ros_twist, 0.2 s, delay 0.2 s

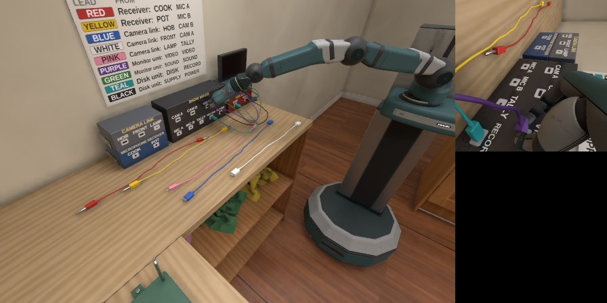R 589 -674 110, -9 -72 -69, 99 -11 -1, 7, tips 15 32 124, 16 63 125, 6 45 63. Base. Camera 1198 -30 540, -58 -53 -62, -67 74 0

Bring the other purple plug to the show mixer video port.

twist: {linear: {x: 0.000, y: -0.015, z: 0.001}, angular: {x: 0.00, y: 0.00, z: 0.00}}
gripper: {position: 0.000}
thumb: {thumb_x: 0.000, thumb_y: 0.000, thumb_z: 0.000}
index: {index_x: 0.000, index_y: 0.000, index_z: 0.000}
middle: {middle_x: 0.000, middle_y: 0.000, middle_z: 0.000}
cmd_vel: {linear: {x: 0.000, y: 0.000}, angular: {z: 0.00}}
